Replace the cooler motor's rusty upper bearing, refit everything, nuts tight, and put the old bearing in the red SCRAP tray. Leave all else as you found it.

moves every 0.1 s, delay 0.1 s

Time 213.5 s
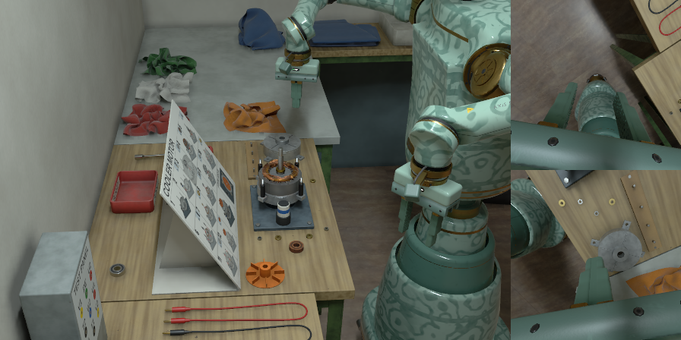C532 R526693635500600500402500521000e551630703 L575682476498600498427500569048e641598469

L506499494
L502499498500498499500
hold
hold
R501499500
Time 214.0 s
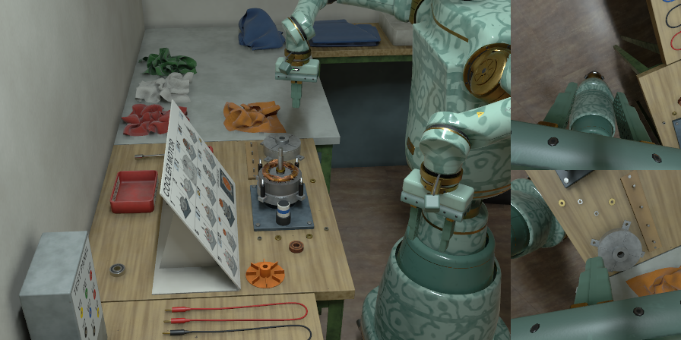C532 R526693635500600500402500521000e551630703 L578682473500600500419500558048e643596470

R501494500e501493499 L501495500e496485504
R500486500e503484499 L501486500e492468508
R500478501e504478498 L501478500500500501500e492461509
R501474501e505475498 L501474500e494462509
R501476500e504477498 L501476500e495468506
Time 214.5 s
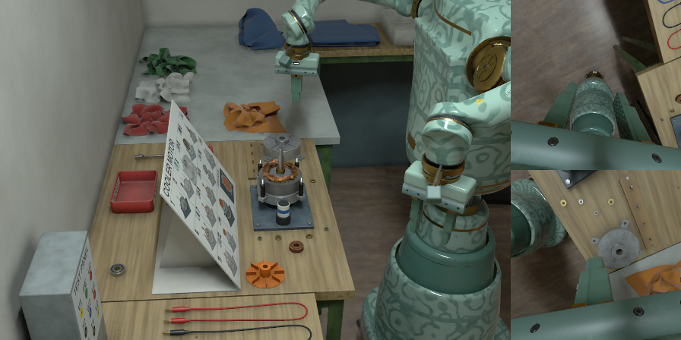C532 R526687635500600500402500521000e552624702 L578677473500600500419500559048e641585473

R500479500e504479498 L500479500e496473503
R500479500e503479498 L500479500e496474503
R500481500e503480498 L500481500e496475502
R500482500e503481498 L500482500e495476501
R501486500e503483498 L500485500e493478500
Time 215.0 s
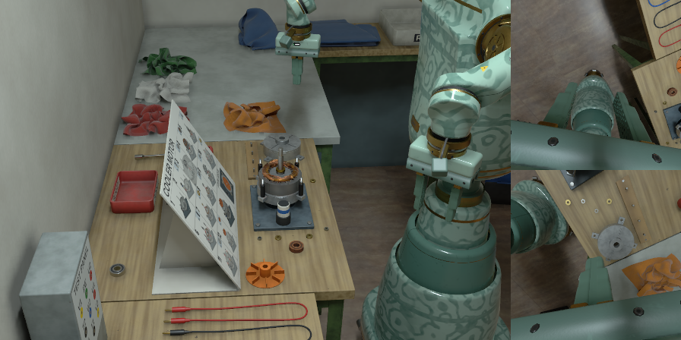C532 R526674635500600500402500521000e555612701 L578664473500600500419500559048e638569475

R500493500 L500492500e493484500
L500498500500500500500e495494501
hold
hold
hold
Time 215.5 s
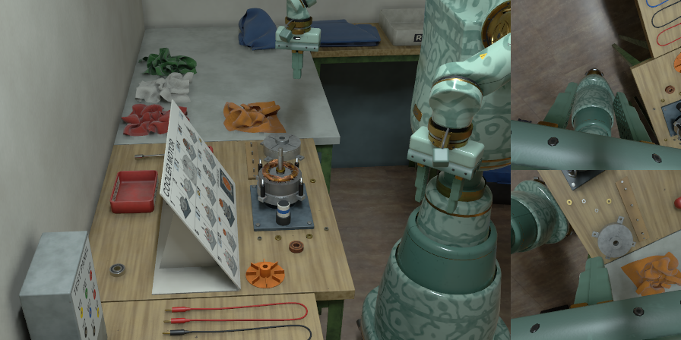C532 R526671635500600500402500521000e555607701 L578661473500600500419500559048e636562476

hold
B501501497
B502503490
B503505481
B505508472
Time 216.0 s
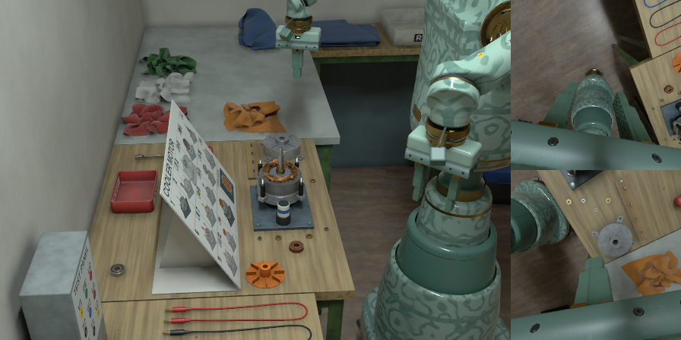C532 R526671636500600500402500522000e556607701 L576660473500600500420500560048e634562475

B507511463
B509513455
B510514448
B511516441
B513518435
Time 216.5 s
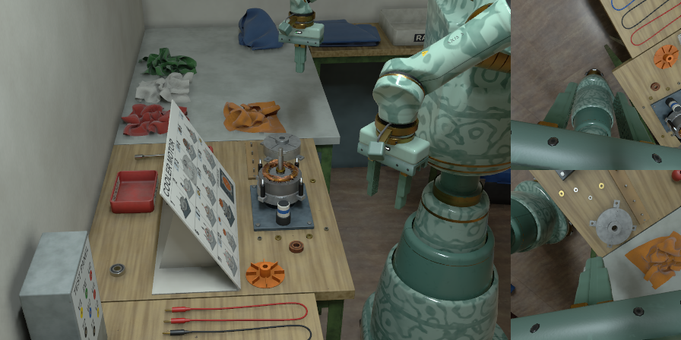C532 R529671646500600500407500537000e569607706 L554661477500600500430500571048e611562471

B514519430
B515520427
B515521423
B516522421
B516522420
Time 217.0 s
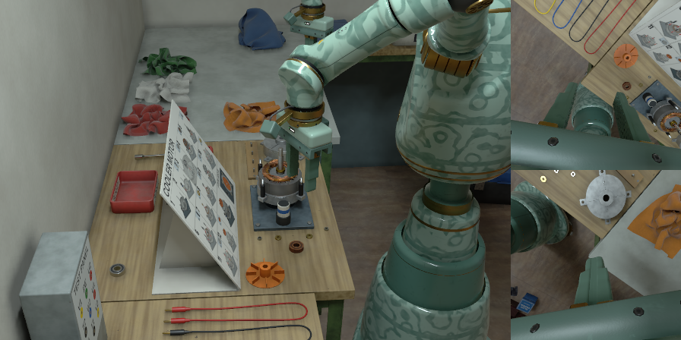C532 R538671662500600500420500561000e593607710 L516661493500600500452500588048e570562471

B516521421
B516521422
B515521424
B514520428
B514519431
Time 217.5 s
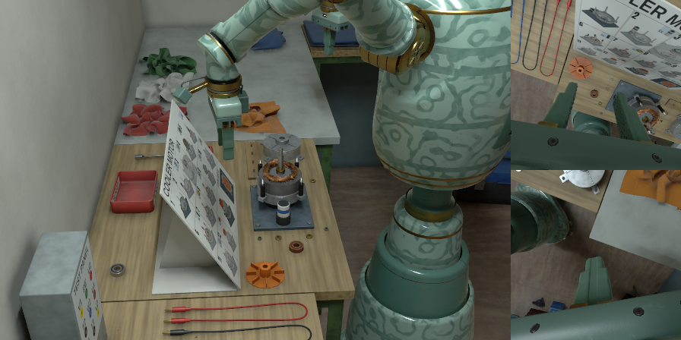C532 R552671677500600500442500582000e619607706 L481661523500600500481500598048e525562485

B513517437
B511516443
B509514450
B508512457
B507509465
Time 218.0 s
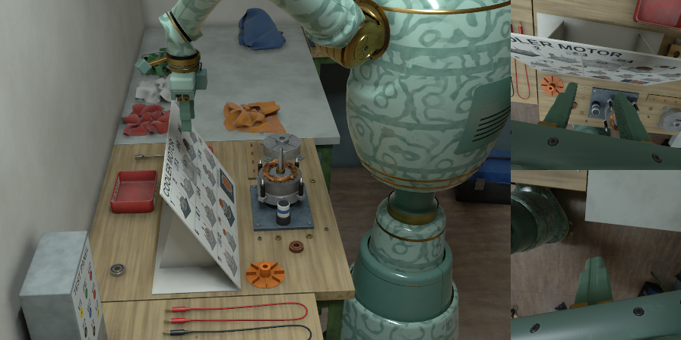C532 R567671685500600500463500593000e638607697 L461661552500600500504500600048e495562505

B505507474
B503505483
B502503492
hold
hold
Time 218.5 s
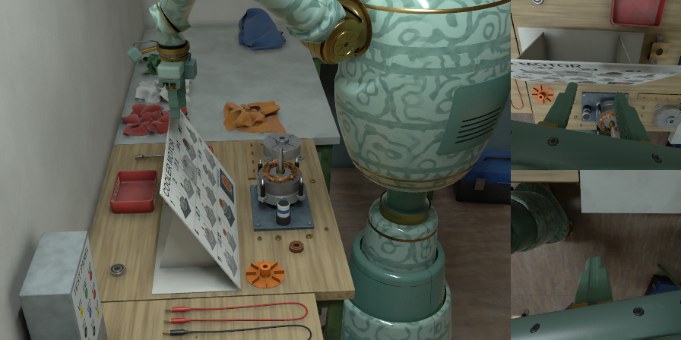C532 R572671687500600500472500596000e645607693 L455661564500600500513500599048e485562514

hold
L498500492
L494500482
L491500473
L489500465
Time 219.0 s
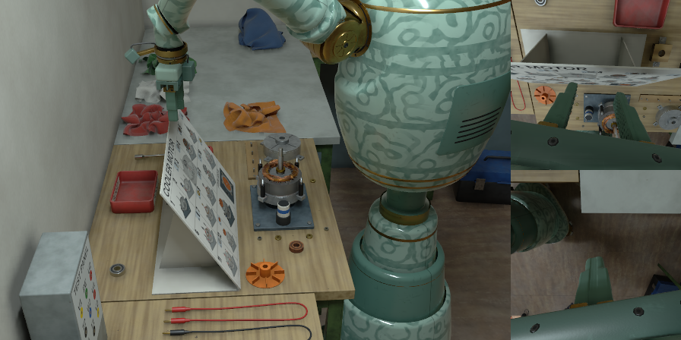C532 R572671687500600500471500596000e645607693 L454661560500600500513500599048e487562512

L487499458499499500500
L485499452
L483500449
L483500449
L486500456499499500500
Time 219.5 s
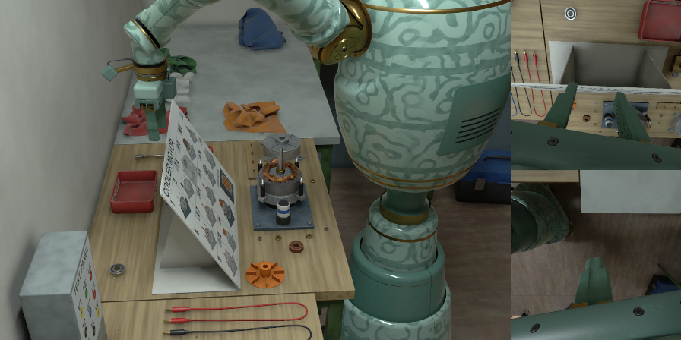C532 R572671687499600500471500596000e645607693 L446660536500600500512500599048e494564502

L488500464
L491500473
L494500481
L497499490
L499499497
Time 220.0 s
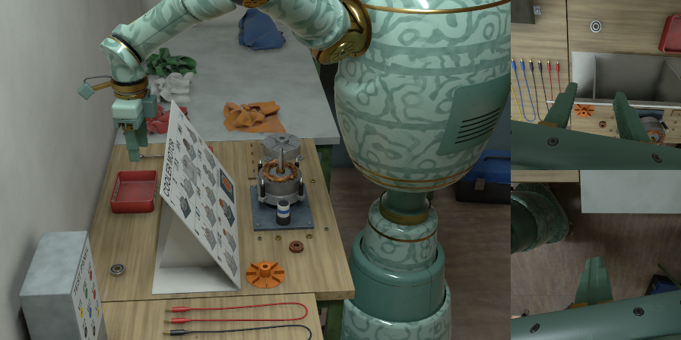C532 R572671687500600500471500596000e645607693 L440661518500600500511500599048e497568496

hold
hold
hold
L493504500
L485509499
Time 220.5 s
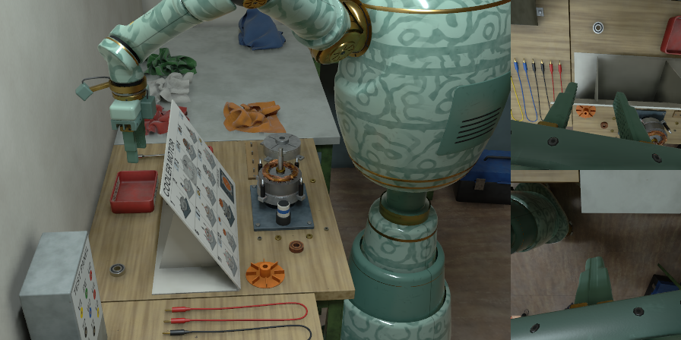C532 R572671687500600500471500596000e645607693 L439660518500600500511500599048e497568496

L477513499
L471518499
L469527498
L470535498
L478542499
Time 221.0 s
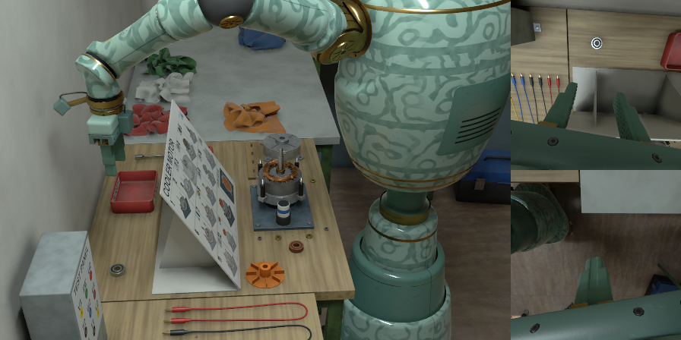C532 R572671687499600500471500596000e645607693 L426670517501600500511500599048e486578499

L488547499
L496550500
L500550500
L501550500
L500550500
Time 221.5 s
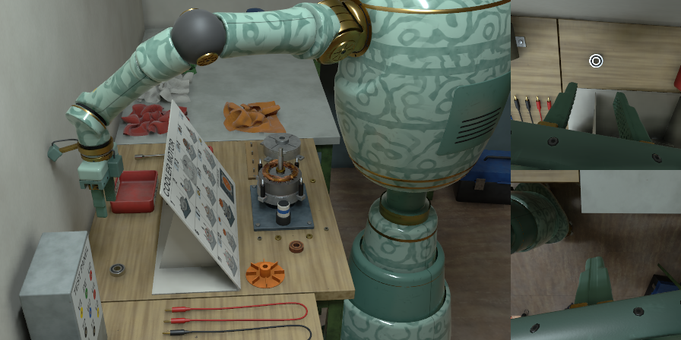C532 R572671687499600500471500596000e645607693 L420696517501600500511500599048e475596503

L500547500
L501544500
L501537499
L500529499
L500519500
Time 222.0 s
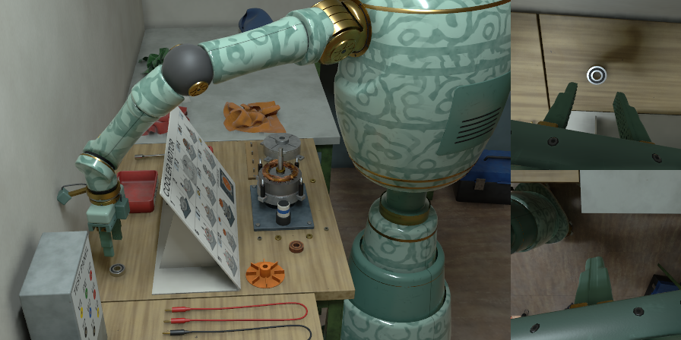C532 R572671687500600500471500596000e645607693 L420721517501600500511500599048e469614510

L501512500
hold
L500501500
hold
hold
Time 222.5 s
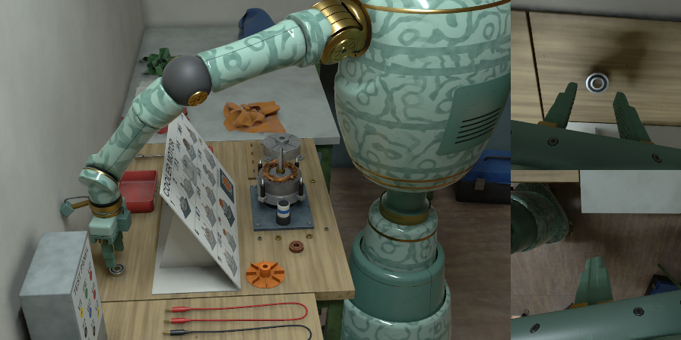C532 R572671687500600500471500596000e645607693 L420727517500600500511500599048e468619512

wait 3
L500499500
hold
hold
L500504500
L500509501
L500514501
L500517500
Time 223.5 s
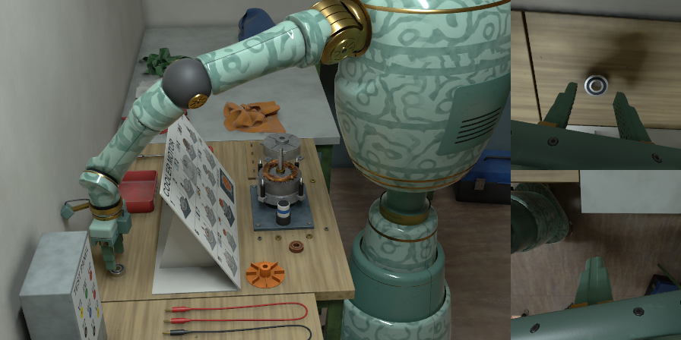C532 R572671687500600500471500596000e645607693 L420730517500600500511500599048e468621513

L500516500
L501513500
L501508500
L500505500
hold
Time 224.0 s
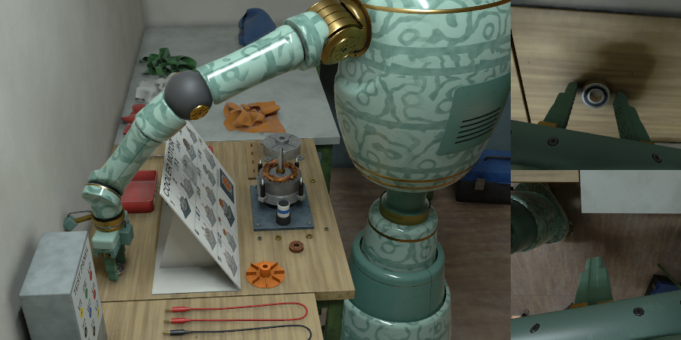C532 R572671687500600500471500596000e645607693 L420737517500600500511500599048e468628516

hold
hold
L500499500500500501460
L500499500500500501460
L501500499500501500460
L501500499500501500490
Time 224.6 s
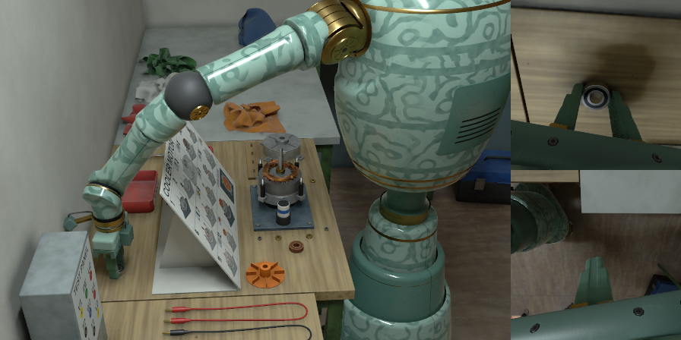C532 R572671687500600500471500596000e645607693 L420737517499600500511500599034e468628516

L500500500500500500490
L500500500500500500490
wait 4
L500493500
L500486500
L500476499
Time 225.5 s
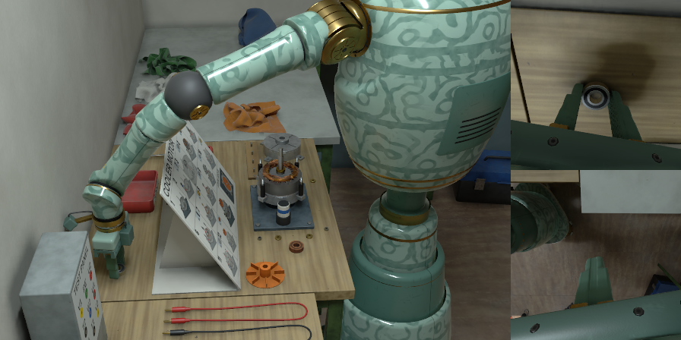C532 R572671687500600500471500596000e645607693 L420736517499600500512500599033e468627516

L501469500
L501460500
L501453500
L500449500
L500449500e513466484
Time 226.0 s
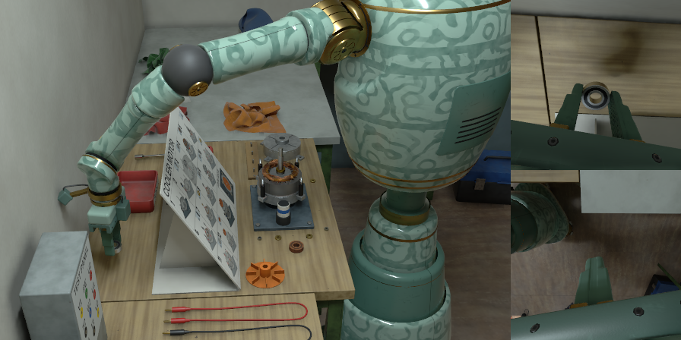C532 R572671687500600500471500596000e645607693 L420718517499600500512501599033e470610509

L500448500
L500449500500499499500
L500448500
L500448500
L500448500
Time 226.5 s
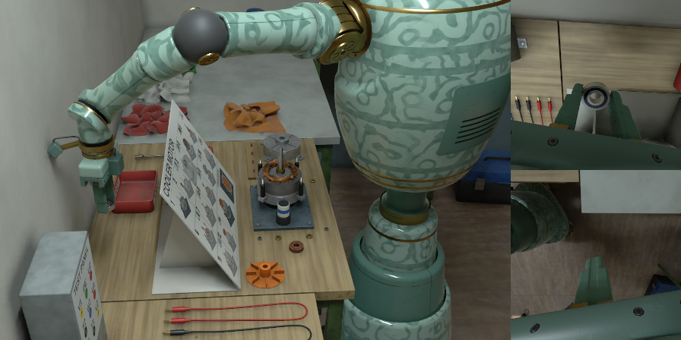C532 R572671687500600500471500596000e645607693 L420689517499600499511501599033e477592502

L502449500
L512454500
L524461500
L533475501
L536489501501500499500
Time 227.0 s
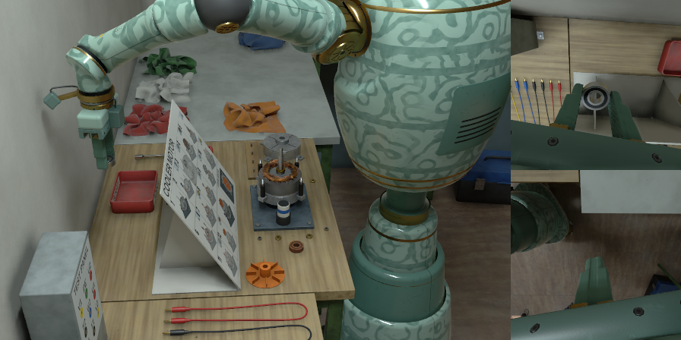C532 R572671687500600500471500596000e645607693 L425663517499600499511501599033e488577498

L531498501
L523500501
L513501500
hold
L501500500
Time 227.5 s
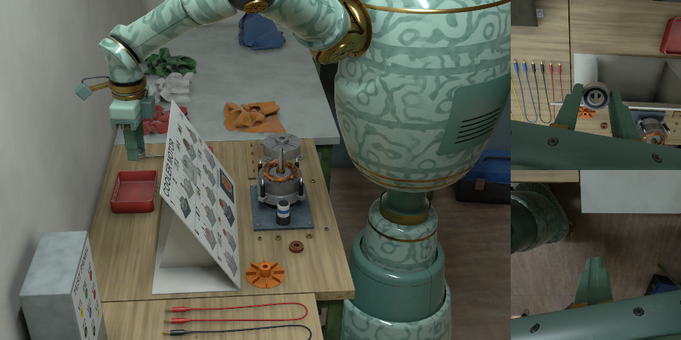C532 R572671687500600500471500596000e645607693 L439660518500600500511500599033e498569495

hold
hold
B499499505
B498496513
B496493522
B495491530
